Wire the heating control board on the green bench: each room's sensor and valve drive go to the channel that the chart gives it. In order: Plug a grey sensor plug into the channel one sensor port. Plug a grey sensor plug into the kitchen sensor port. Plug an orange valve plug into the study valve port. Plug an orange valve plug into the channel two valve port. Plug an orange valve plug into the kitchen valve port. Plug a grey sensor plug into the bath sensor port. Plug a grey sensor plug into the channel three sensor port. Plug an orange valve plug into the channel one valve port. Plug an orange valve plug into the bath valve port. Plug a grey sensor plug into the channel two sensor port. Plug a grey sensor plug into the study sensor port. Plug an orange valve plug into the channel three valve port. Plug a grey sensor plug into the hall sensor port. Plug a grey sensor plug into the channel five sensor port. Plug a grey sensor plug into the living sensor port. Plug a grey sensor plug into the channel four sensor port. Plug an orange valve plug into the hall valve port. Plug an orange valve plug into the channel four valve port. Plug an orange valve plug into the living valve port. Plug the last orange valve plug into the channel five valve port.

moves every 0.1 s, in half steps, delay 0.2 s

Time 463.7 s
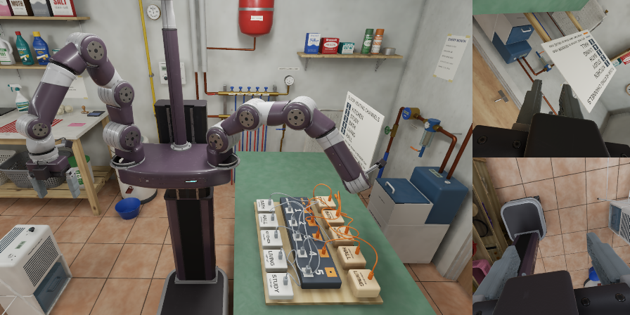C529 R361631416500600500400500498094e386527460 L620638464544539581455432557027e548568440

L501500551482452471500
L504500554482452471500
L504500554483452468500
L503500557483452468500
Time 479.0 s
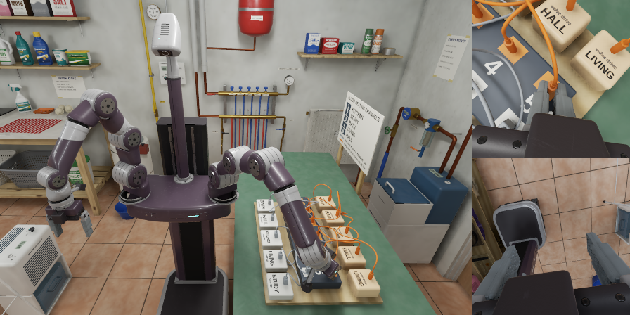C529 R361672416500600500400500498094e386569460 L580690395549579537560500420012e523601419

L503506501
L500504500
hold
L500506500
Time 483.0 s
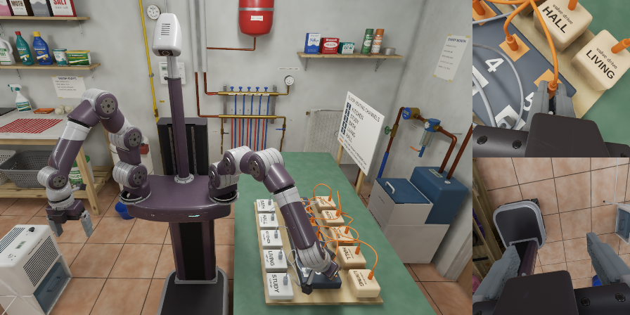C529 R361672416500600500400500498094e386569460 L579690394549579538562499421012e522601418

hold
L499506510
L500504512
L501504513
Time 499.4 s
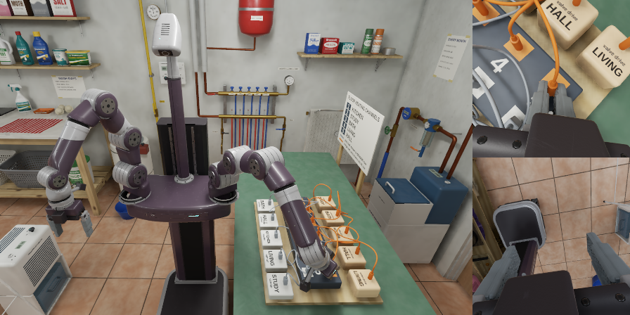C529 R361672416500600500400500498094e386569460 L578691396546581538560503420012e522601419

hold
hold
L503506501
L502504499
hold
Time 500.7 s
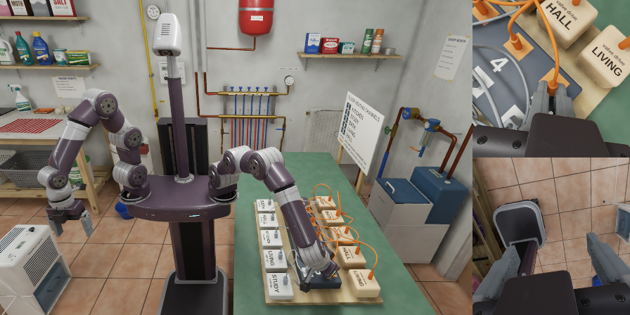C529 R361672416500600500400500498094e386569460 L578691395546580538560503420012e522601419

L494504509
L497504511
L501504509
L502506511
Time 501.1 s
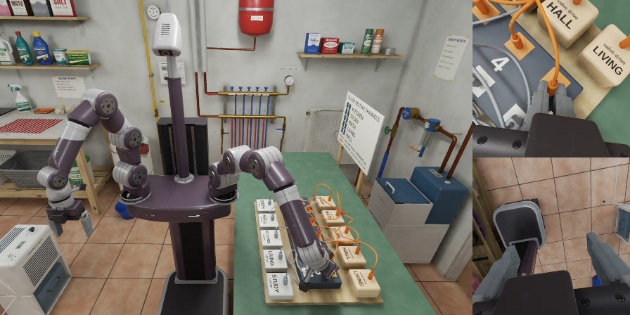C529 R361672416500600500400500498094e386569460 L577691396546581537560503420012e522600419

L505506511
L507504512
L509506506
hold
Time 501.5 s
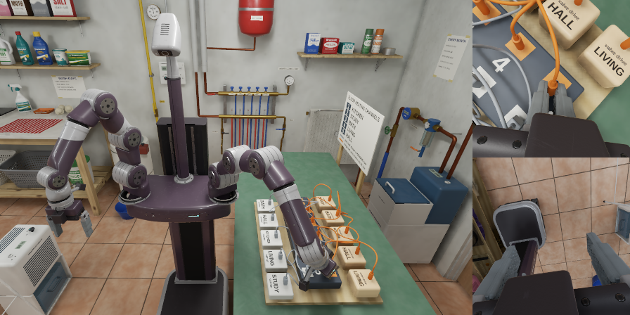C529 R361672416500600500400500498094e386569460 L577691396545581537560503420012e522600419

L507506500
L508506497
L507504496
L506506494
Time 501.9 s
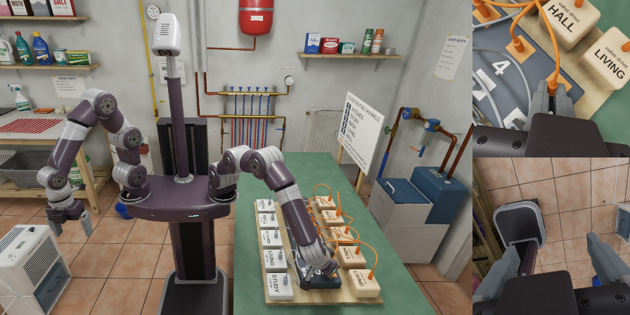C529 R360672416500600500400500498094e386569460 L578691397545581538560504420012e523601419

L503506493
L498506494
L497504492
L496506493
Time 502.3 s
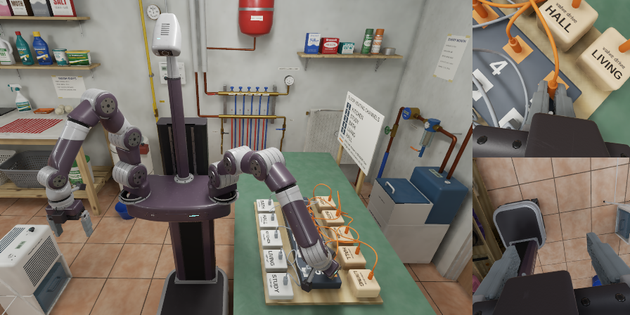C529 R361672416500600500400500498094e386569460 L579691396545581539561504421012e523602419

L496506493
L494504494
L492506495
L493504500
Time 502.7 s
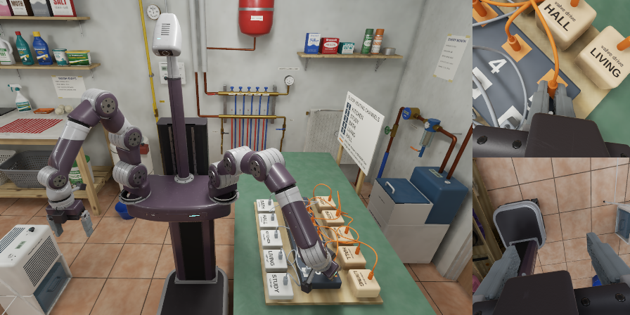C529 R361672416500600500400500498094e386569460 L579691395545580539560504420012e523602418

L492504503
hold
L493506504
L493506507
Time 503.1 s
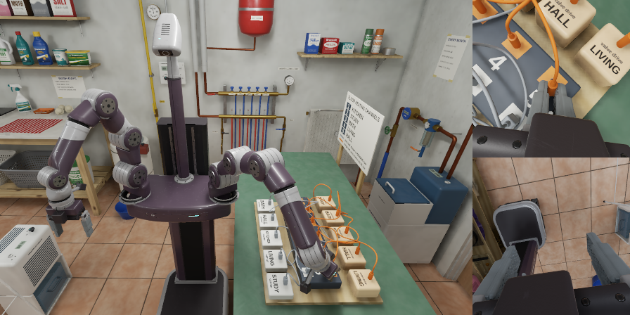C529 R361672416500600500400500498094e386569460 L578691394546581538560503420012e522601418

L492504510
L492506510
L495506510
L496504512
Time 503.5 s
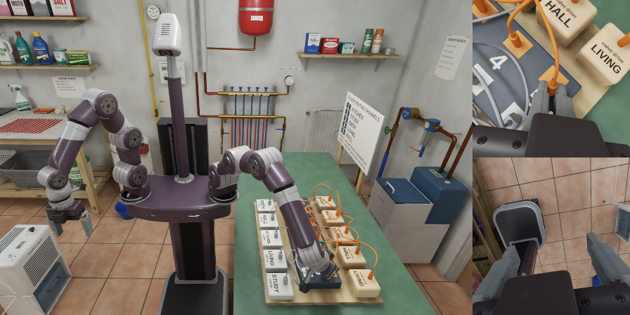C529 R361672416500600500400500498094e386569460 L577691395546581537560503420012e522600419

L499504513
L500506512
hold
L502504511
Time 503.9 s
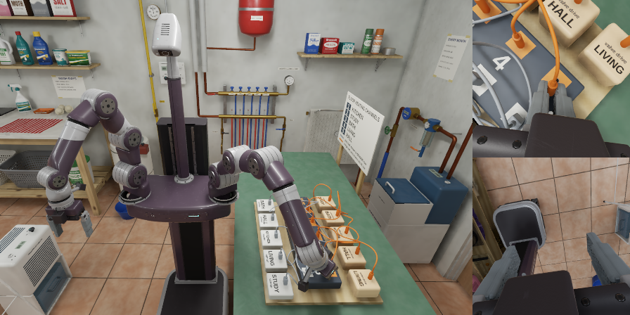C529 R361672416500600500400500498094e386569460 L577691396546581537560503420012e522600419

L505506511
L505506511
L505506508
hold
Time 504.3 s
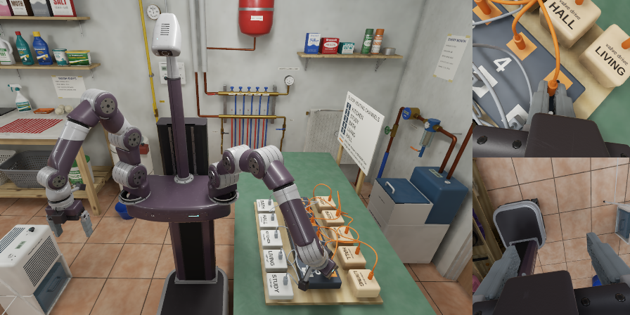C529 R361672416500600500400500498094e386569460 L577691396545581537560503420012e522600419

L506506506
L508506505
L509506506
L508506505
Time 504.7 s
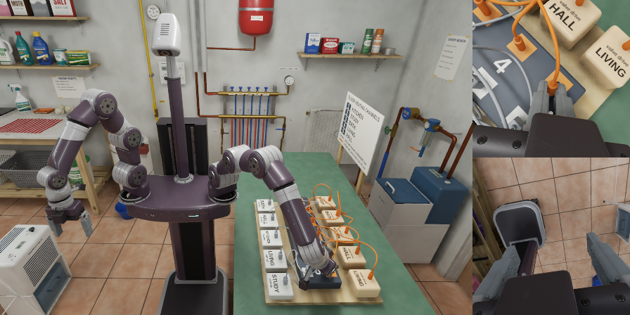C529 R361672416500600500400500498094e386569460 L577691397545581537560503420012e522600419

L508506502
hold
L507504500
L507504500
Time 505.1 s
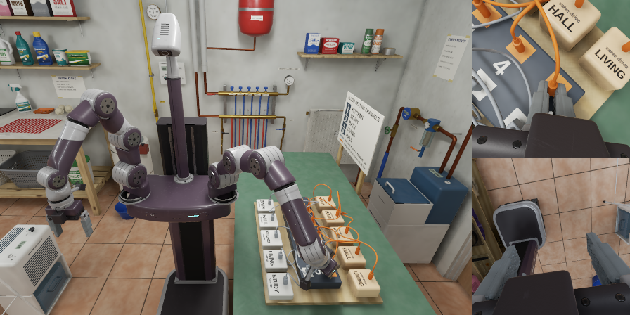C529 R360672416500600500400500498094e386569460 L578691397545581538560504420012e523600419

L508506497
L505506497
L501504497
L501504497
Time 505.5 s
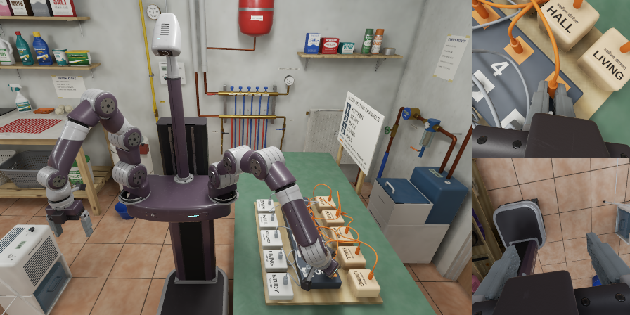C529 R361672416500600500400500498094e386569460 L579691397545581538560504420012e523601419

L501506494
L500506493
L498506494
L498504494
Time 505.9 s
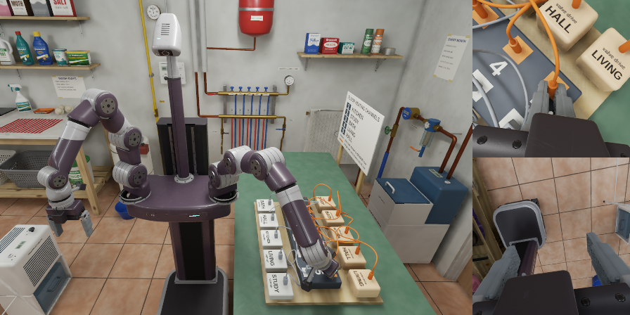C529 R361672416500600500400500498094e386569460 L579691396545581538561504421012e523601419

L497504492
L497506492
L497506495
L496504498
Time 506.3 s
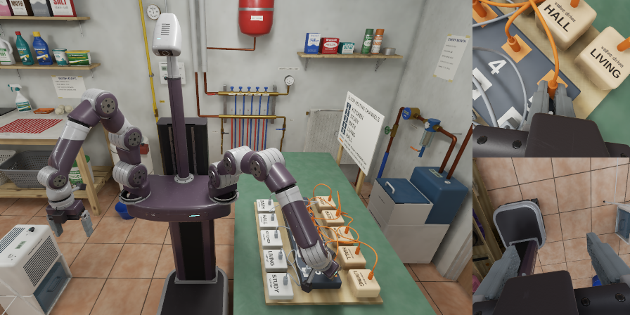C529 R361672416500600500400500498094e386569460 L579691395545580538560504420012e523602418

L494504499
hold
L496506500
L494506502
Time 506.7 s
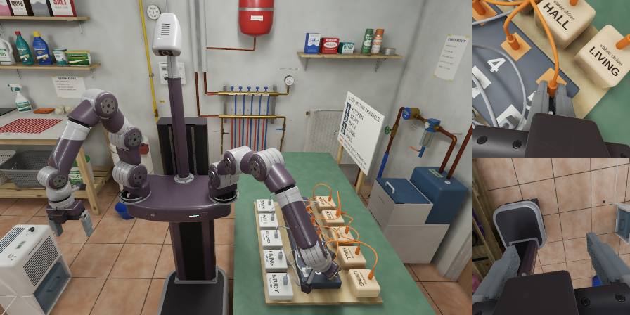C529 R361672416500600500400500498094e386569460 L578691395546580538560504420012e523602418

L492504503
L492504503
L492506503
L493506504
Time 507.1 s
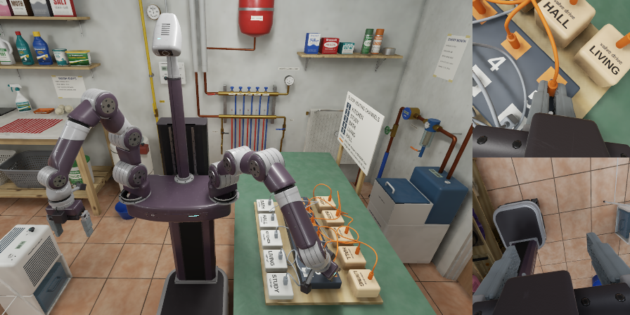C529 R361672416500600500400500498094e386569460 L578691394546580538560503420012e522601418

L492504505
hold
L493506507
hold
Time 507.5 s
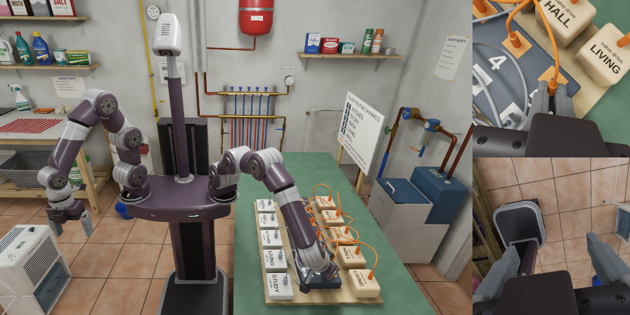C529 R361672416500600500400500498094e386569460 L577691394546581537560503420012e522601418

L494504509
L495504510
hold
L496506509
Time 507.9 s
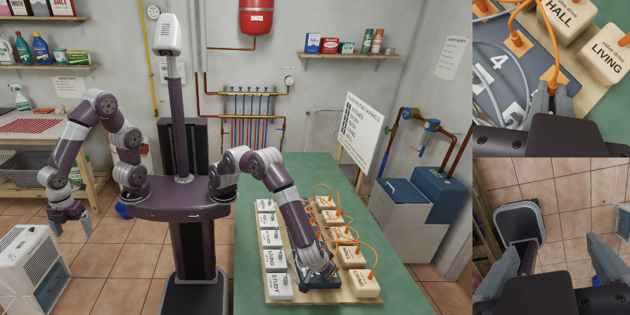C529 R361672416500600500400500498094e386569460 L577691395546581537560503420012e522600419

L497506511
L499504510
L501504509
L501506509
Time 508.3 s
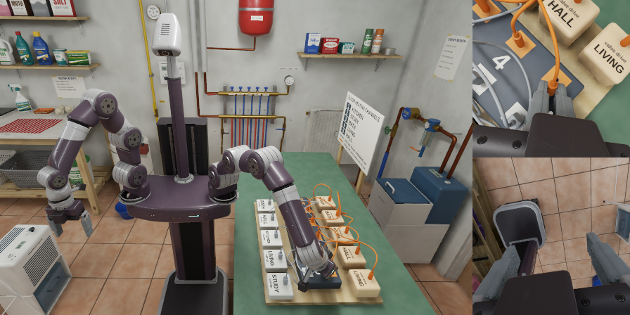C529 R361672416500600500400500498094e386569460 L576691395546581537560503420012e522600419

L502506511
L503506512
hold
L505506511
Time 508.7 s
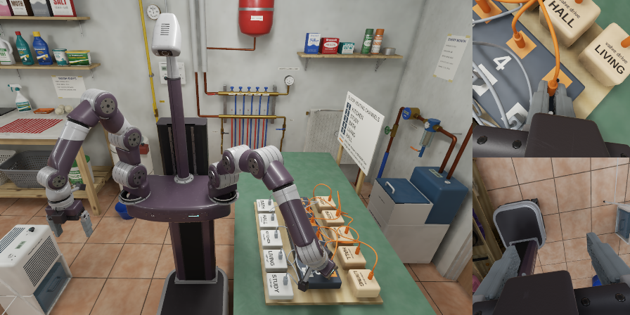C529 R361672416500600500400500498094e386569460 L576691396545581537560503420012e522600419

hold
L505506508
hold
hold
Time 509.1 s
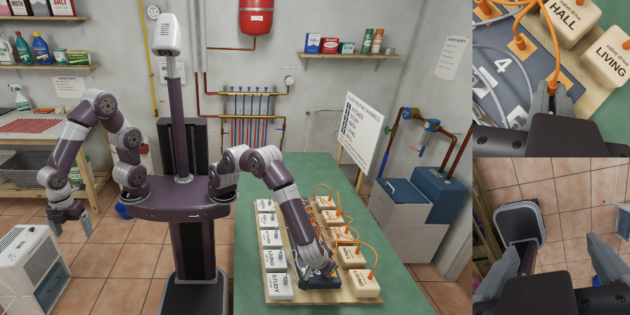C529 R361672416500600500400500498094e386569460 L577691397545581537560503420012e522600420

L507506507
hold
L508506505
hold
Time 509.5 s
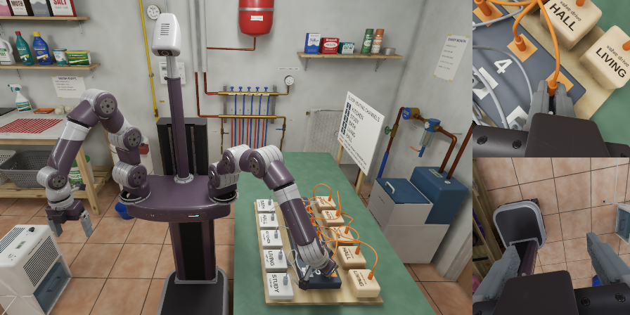C529 R361672416500600500400500498094e386569460 L577691397545581537560503420012e522600420

L508506505
hold
L508506502
L507504500
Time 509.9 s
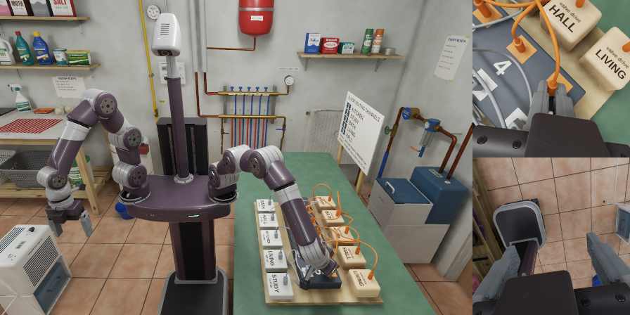C529 R360672416500600500400500498094e386569460 L578691397545581538560504420012e523600420

L507506500
L506506498
L506504498
L507504496
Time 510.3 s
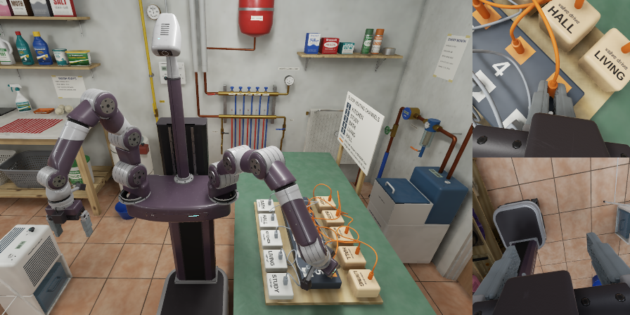C529 R361672416500600500400500498094e386569460 L578691397545581538560504420012e523601419

L505506497
L502506496
hold
L502504496
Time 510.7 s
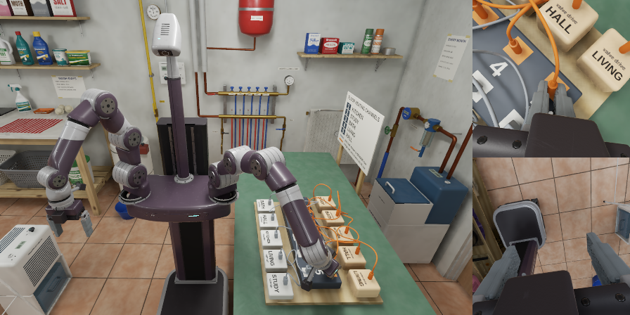C529 R361672416500600500400500498094e386569460 L579691396545581538561504421012e523601419

L501504494
L500506493
hold
L498506494
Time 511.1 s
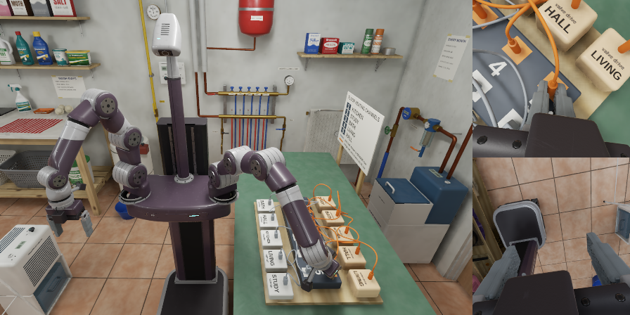C529 R361672416500600500400500498094e386569460 L579691396545581538561504421012e523601419

L498504494
L496504493
L497506495
L498506497
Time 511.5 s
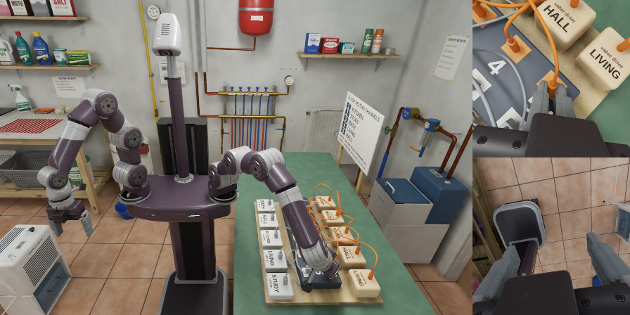C529 R361672416500600500400500498094e386569460 L579691395545580538560504420012e523602418

L498504497
L496504498
hold
L494506499
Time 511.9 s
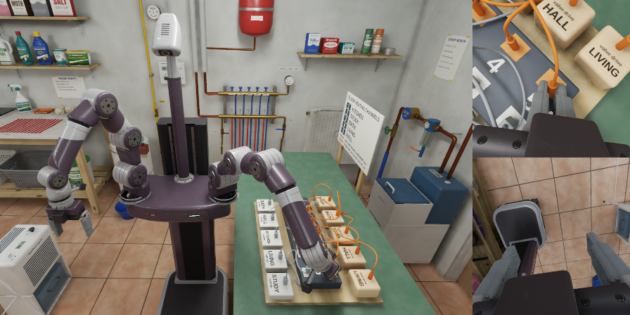C529 R361672416500600500400500498094e386569460 L579691395545580538560504420012e523602418

hold
L493504500
L493504500
L493506500
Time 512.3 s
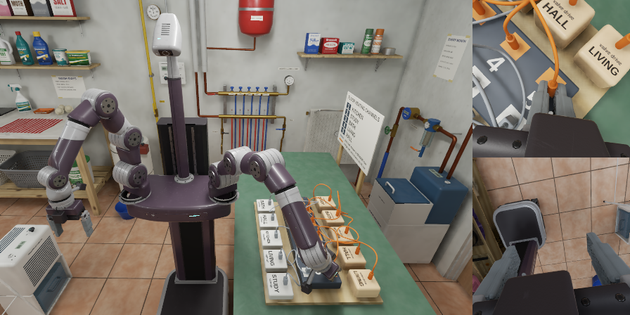C529 R361672416500600500400500498094e386569460 L579691394546580538560503420012e523602418

L494506502
L492504503
hold
L492506503
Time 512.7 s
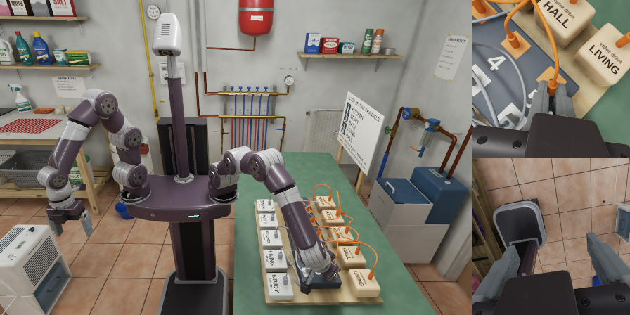C529 R361672416500600500400500498094e386569460 L578691394546580538560503420012e522602418

L493506504
L492504505
hold
L494506506
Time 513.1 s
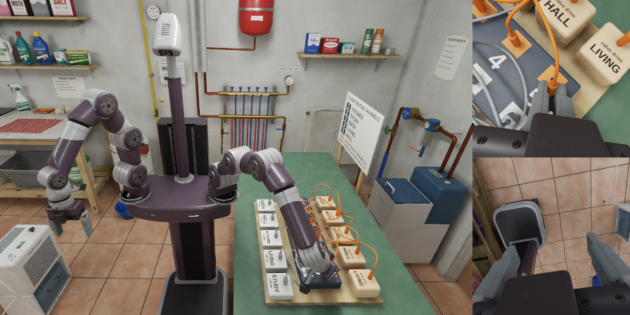C529 R361672416500600500400500498094e386569460 L577691394546580538560503420012e522601418

L494506509
hold
L494504509
hold
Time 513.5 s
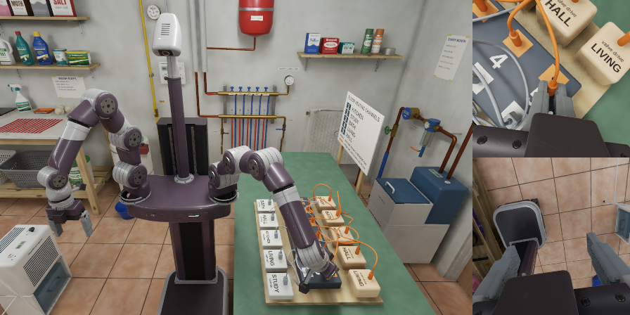C529 R361672416500600500400500498094e386569460 L577691394546581537560503420012e522601418

L496504509
L497504511
hold
L498506508
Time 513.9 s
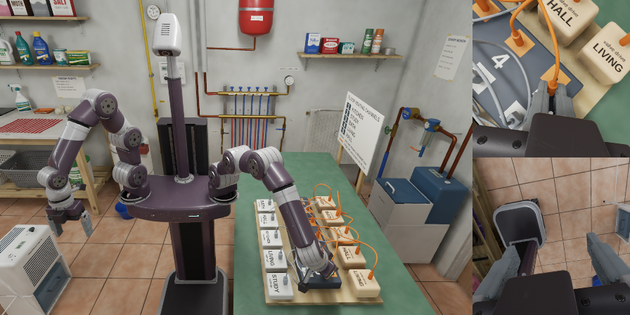C529 R361672416500600500400500498094e386569460 L576691395546581537560503420012e522600419

L499506510
hold
L501506509
hold
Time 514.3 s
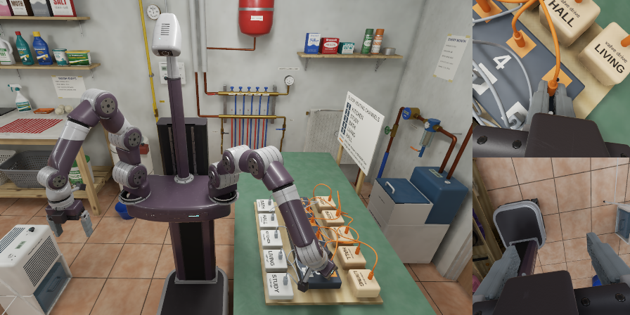C529 R361672416500600500400500498094e386569460 L576691395546581537560503420012e522600419

hold
L502496506
L504492510
L509492511
L514496510
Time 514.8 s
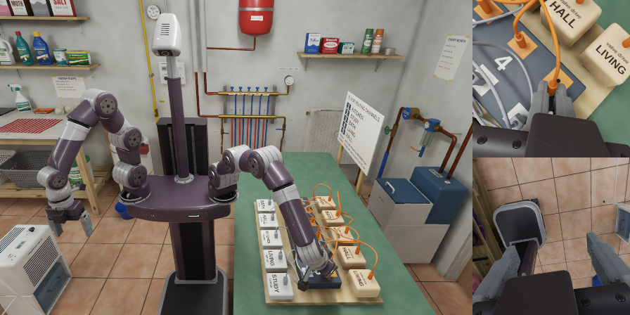C529 R361672416500600500400500498094e386569460 L576690396545581538560504420012e522600419

L517496508
L519498507
L519498507
L519498507
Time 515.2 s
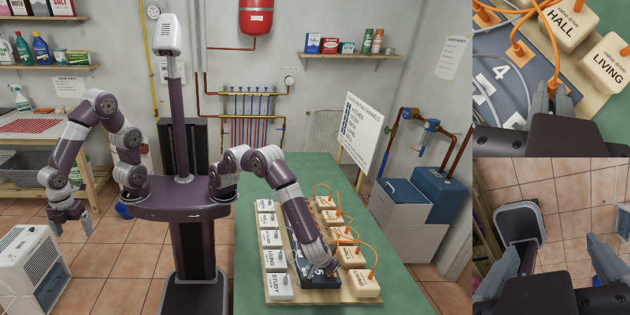C529 R361672416500600500400500498094e386569460 L580690398545581538560504420012e523600420

L510498505
L502498503
hold
hold
